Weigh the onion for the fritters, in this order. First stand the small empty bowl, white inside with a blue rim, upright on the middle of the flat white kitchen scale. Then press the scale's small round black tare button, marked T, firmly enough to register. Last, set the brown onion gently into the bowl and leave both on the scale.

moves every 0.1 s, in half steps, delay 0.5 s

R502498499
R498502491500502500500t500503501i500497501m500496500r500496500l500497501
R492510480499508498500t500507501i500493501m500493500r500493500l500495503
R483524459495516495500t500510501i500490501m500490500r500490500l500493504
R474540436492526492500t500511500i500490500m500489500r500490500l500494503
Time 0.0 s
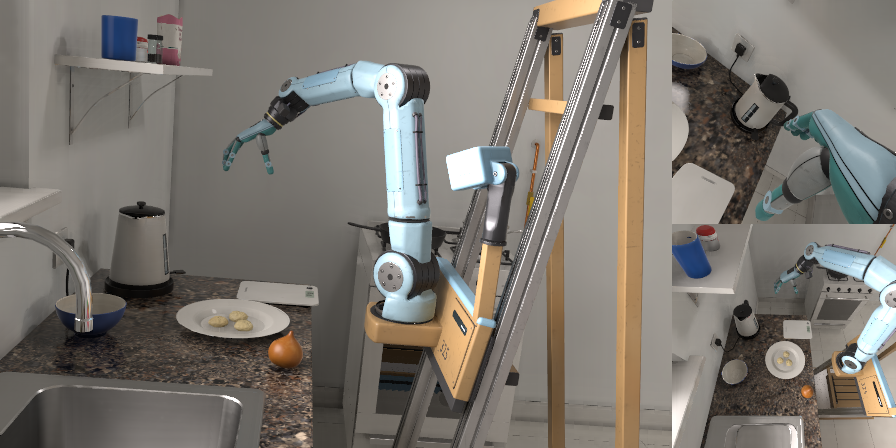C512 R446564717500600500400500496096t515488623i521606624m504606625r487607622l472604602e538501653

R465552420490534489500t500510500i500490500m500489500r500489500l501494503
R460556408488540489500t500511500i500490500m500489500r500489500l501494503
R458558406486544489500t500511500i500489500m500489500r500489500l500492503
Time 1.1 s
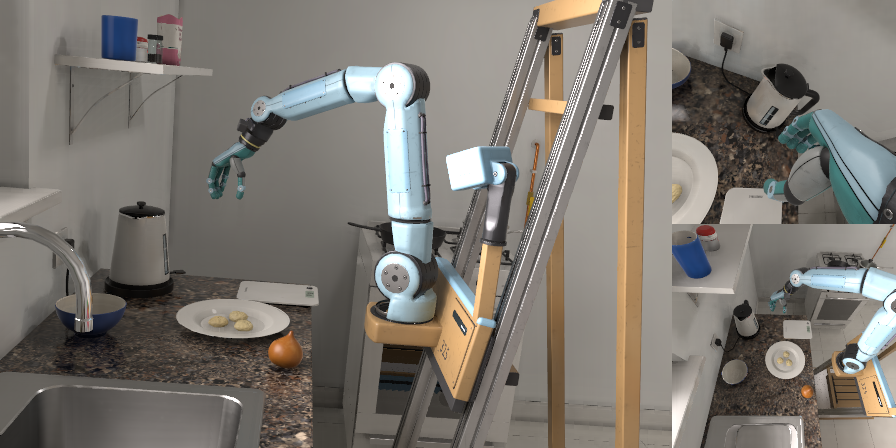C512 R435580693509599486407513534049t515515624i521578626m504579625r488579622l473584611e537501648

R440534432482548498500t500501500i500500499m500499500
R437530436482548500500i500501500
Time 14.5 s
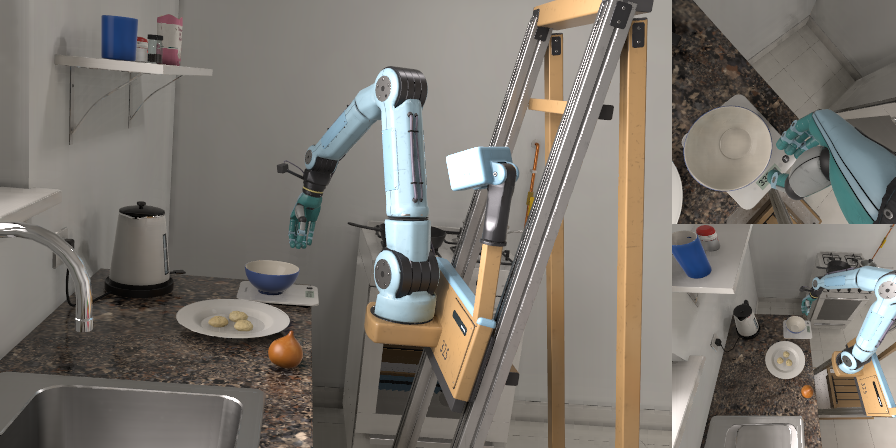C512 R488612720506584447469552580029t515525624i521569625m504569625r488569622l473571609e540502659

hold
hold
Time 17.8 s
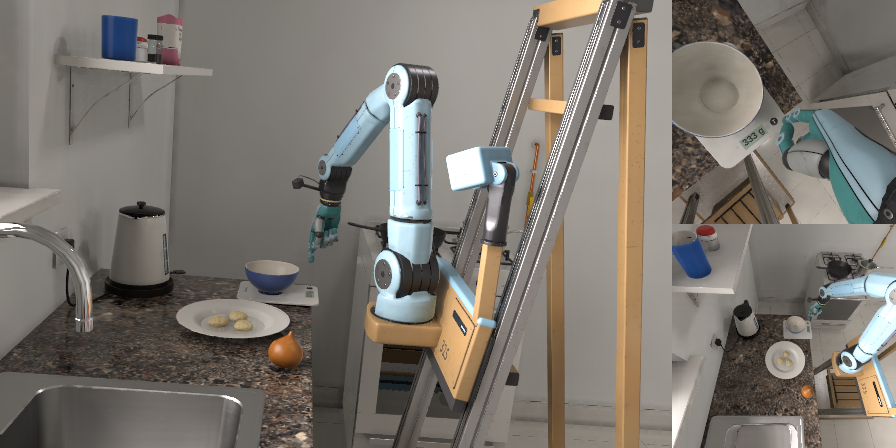C512 R502619713519585450470553579000t533578594i528610621m505540564r490537558l478538555e543501653

hold
hold
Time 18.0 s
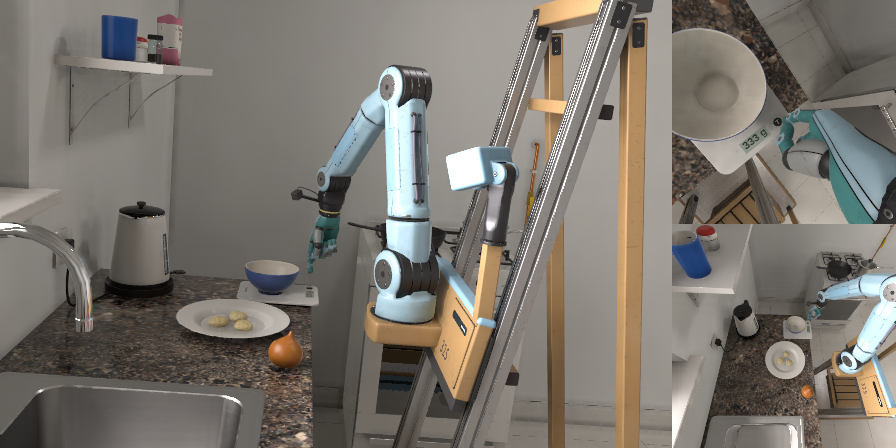C512 R502627713519584450470554579000t533578594i528610621m505540564r490537558l478538555e540502658

hold
hold
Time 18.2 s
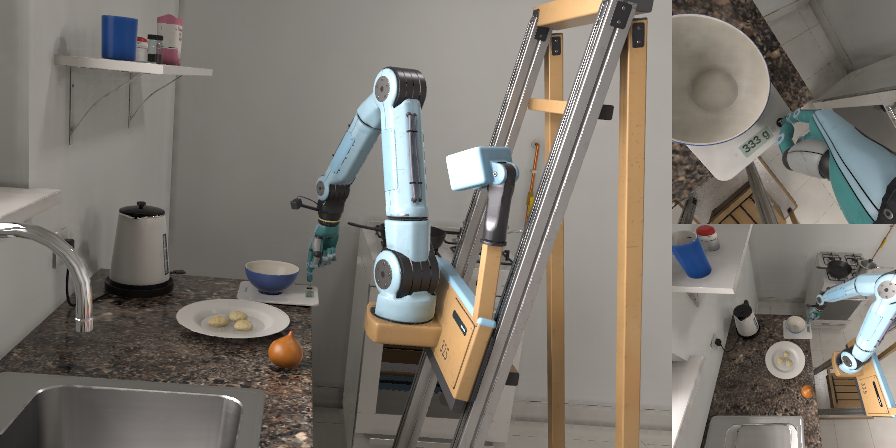C512 R502632713519585450470553579000t533578594i528610621m505540564r490537558l478538555e538503663

R502502500
R502508500
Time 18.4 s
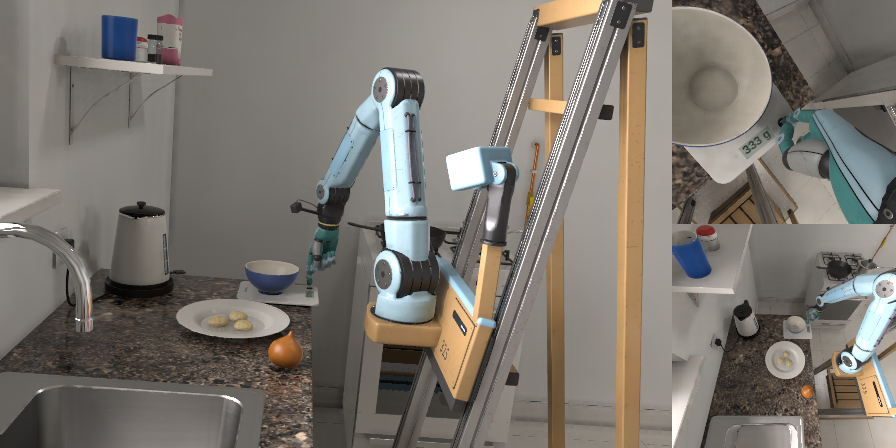C512 R502634713519585450470553579000t533578594i528610621m505540564r490537558l478538555e537504664

R502512500
R500512498
R500512498
R501512496
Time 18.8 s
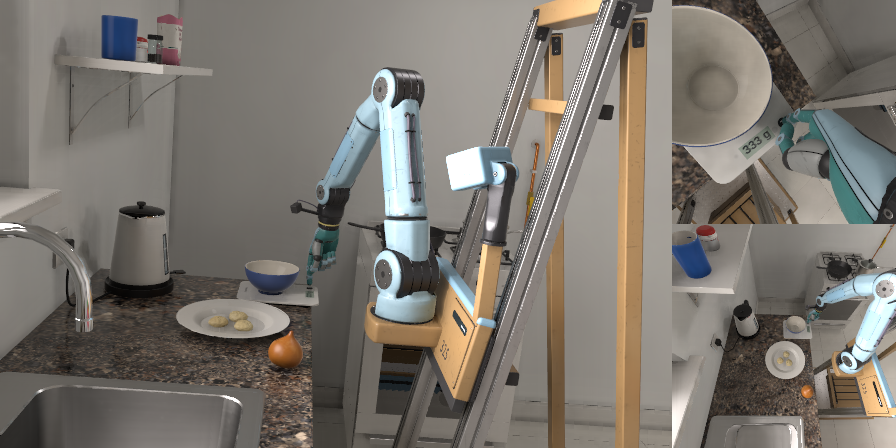C512 R502634713519585450470553579000t533578594i528610621m505540564r490537558l478538555e537503664

R502498499i501501500
R503496497
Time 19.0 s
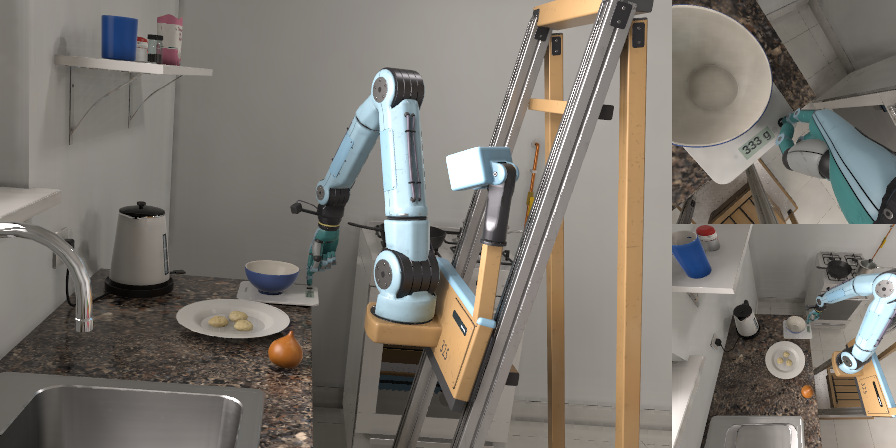C512 R502635713519585450470553579000t533578594i528610621m505540564r490537558l478538555e537504665

hold
hold
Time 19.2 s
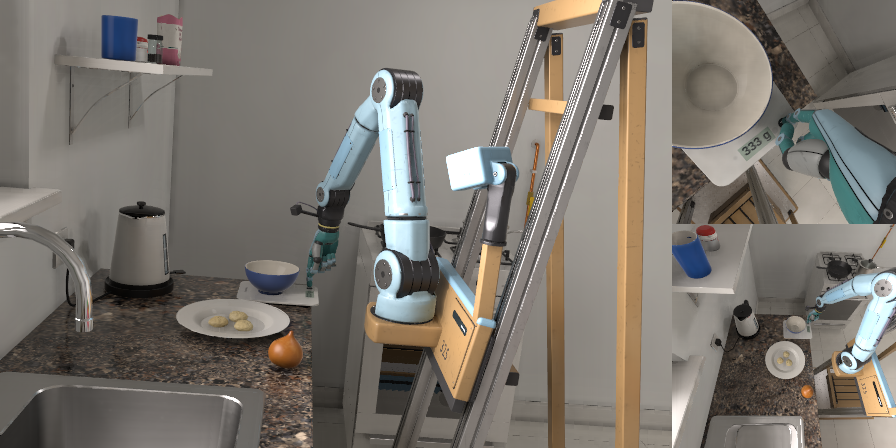C512 R502636713519585451469553579000t533578594i528610621m505540564r490537558l478538555e536504666

Ri501501499
hold
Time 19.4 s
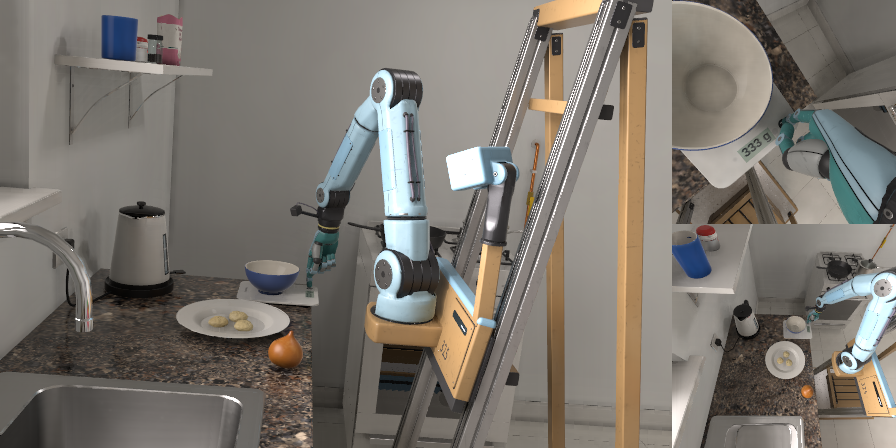C512 R502636714518585451469552580000t533578594i528608622m505540564r490537558l478538555e536504666

R500496498
R501484496
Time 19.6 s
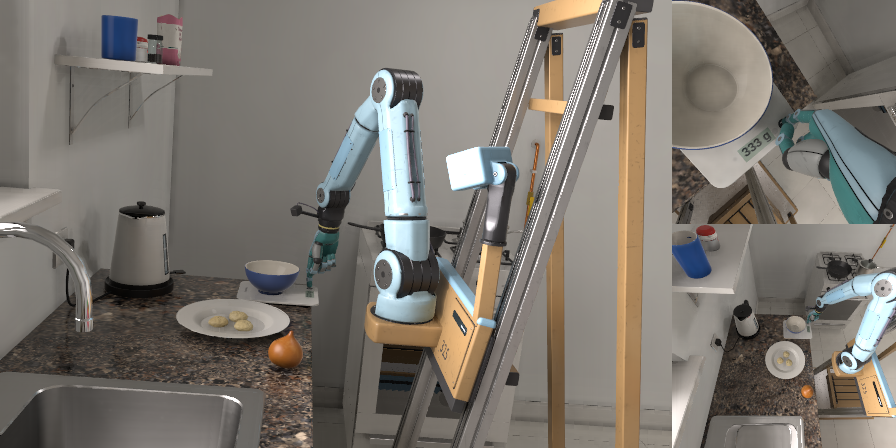C512 R502636713518585451469552580000t533578594i528609622m505540564r490537558l478538555e536504665

R501464496
R502436499
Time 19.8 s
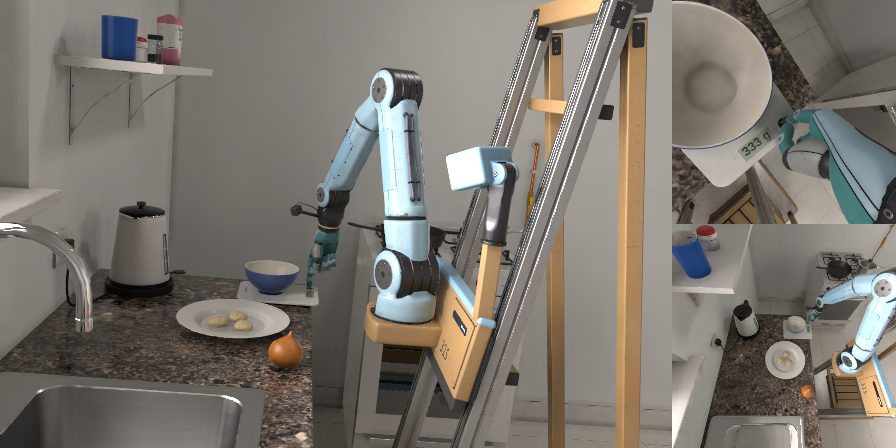C512 R502636713518585451469552580000t533578594i528609622m505540564r490537558l478538555e536504665

R502414499
R502400500i499500501
R500402498
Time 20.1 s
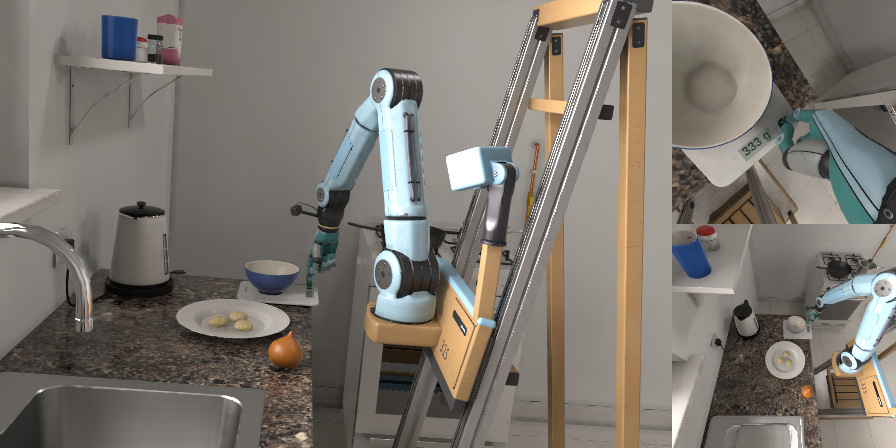C512 R502636713518585451470553579000t533578594i529610621m505540564r490537558l478538555e536504666

R500420498
R500442498i500499500
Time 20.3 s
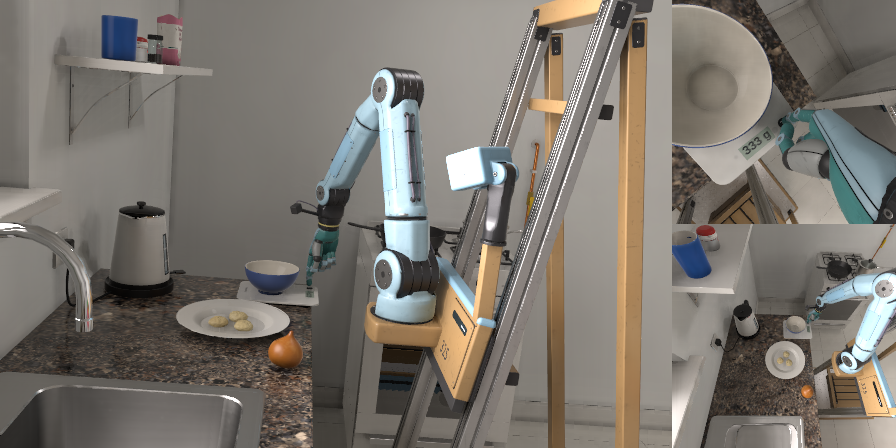C512 R502634713519585451470553579000t533578594i529610621m505540564r490537558l478538555e537503664

hold
hold
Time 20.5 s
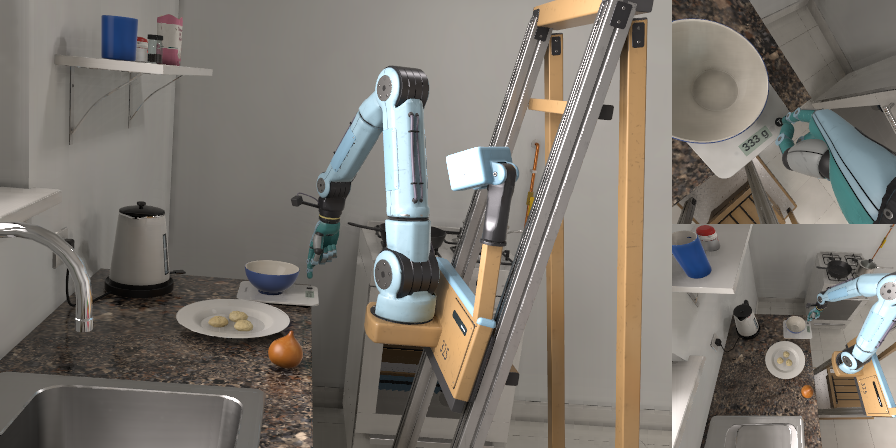C512 R502627713518585451470553579000t533578594i529610621m505540564r490537558l478538555e540502659

R502496499
hold
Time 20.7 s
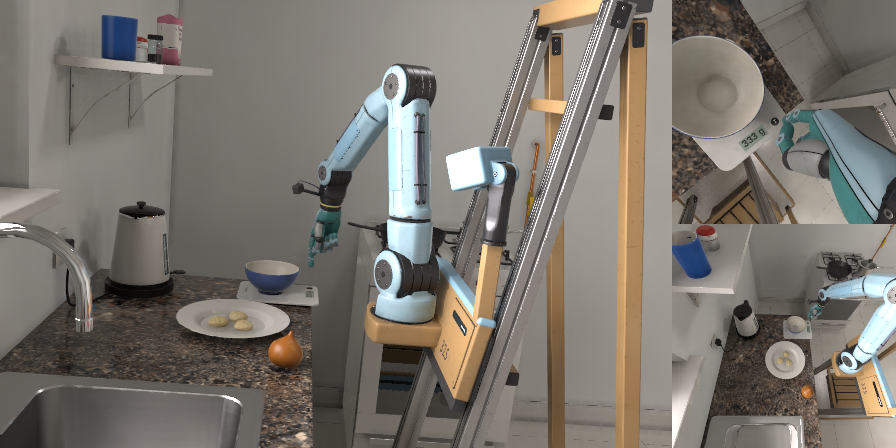C512 R502619713518585451470552579000t533578594i529611621m505540564r490537558l478538555e543501654

hold
Rt499500501
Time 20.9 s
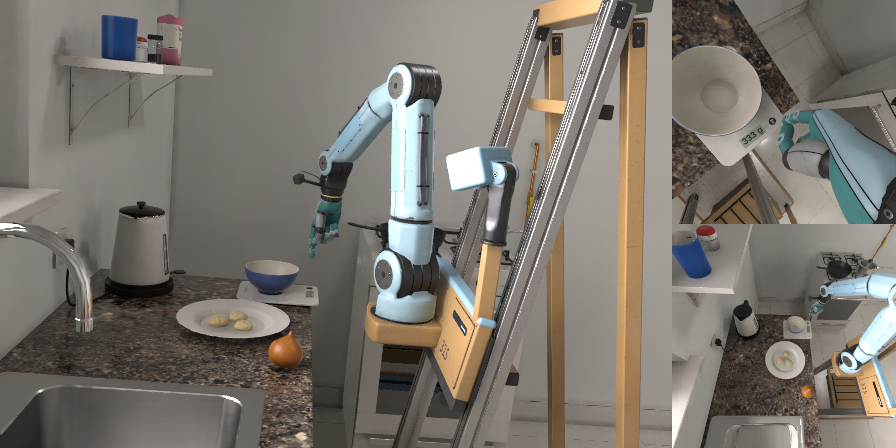C512 R502613713518585451470553579000t533578594i528610622m505540564r490537558l478538555e545500650

Rt499491511i499499501m500499507
Rt495464529i497498502m500504532r500501501
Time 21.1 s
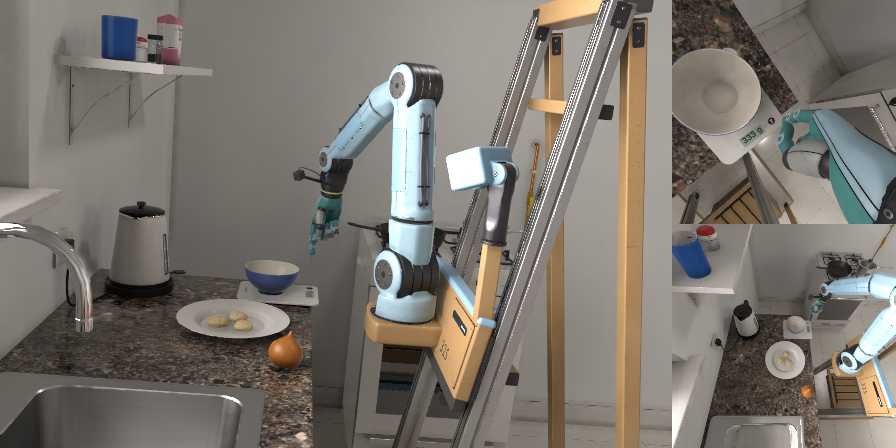C512 R502612713519585451470553579000t533578594i529610621m505540564r490537558l478538555e545500650

Rt490435531i496496503m500527554r500502505l500500501
Rt486424518i496497502m501560552r500501505l501501503
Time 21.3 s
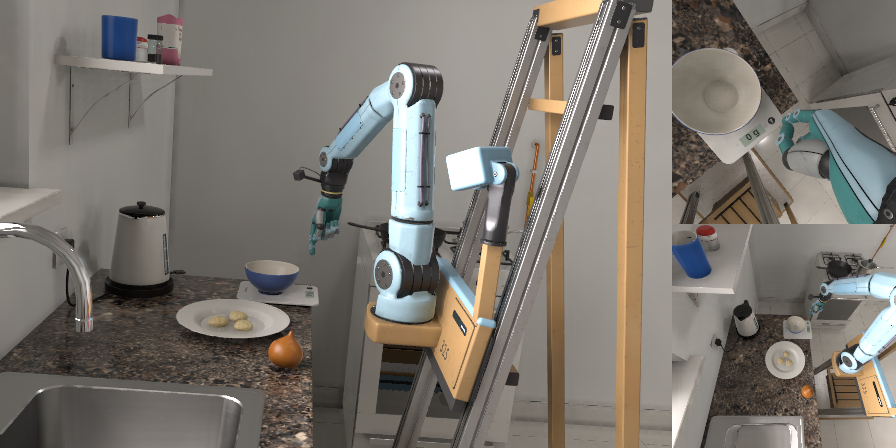C512 R502612713519585451470553579000t533578594i529610621m505540564r490537558l478538555e545500650

Rt486443502m501556529r500502506l501500503
Rt491468495m501537507
Rm501518499l500500501
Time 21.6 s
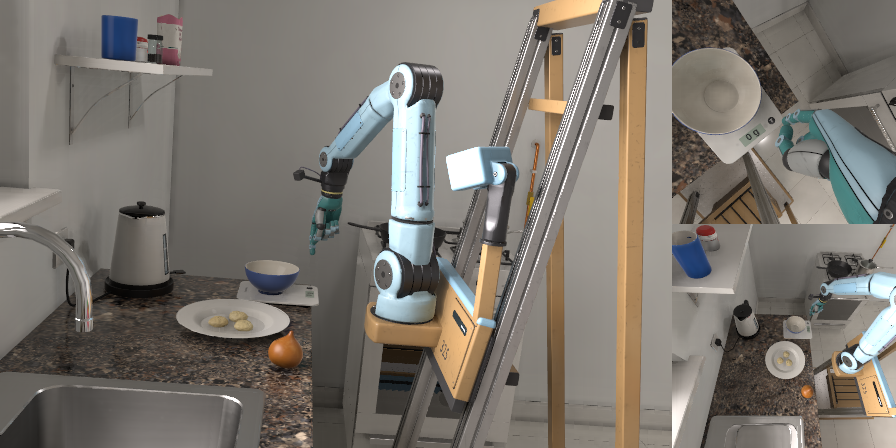C512 R502612713519585450470553579000t532573600i528609622m505539568r490537558l478538555e545500650

Rl500501501
R500498498t499503501i500498501m500501500l500501502
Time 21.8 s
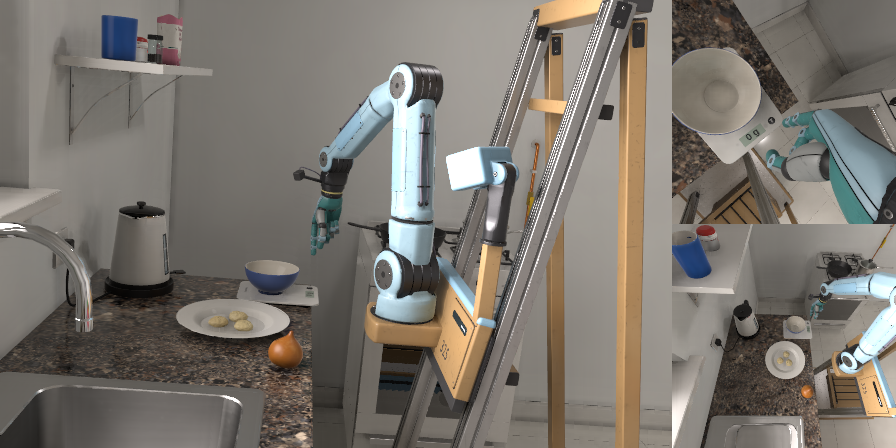C512 R502612713519585450470553579032t527533626i525608624m505551608r490539561l478538555e545500650

R495496488i500495501m500497500l500501501
R488496474502500500500t500507502i500496501m500495501
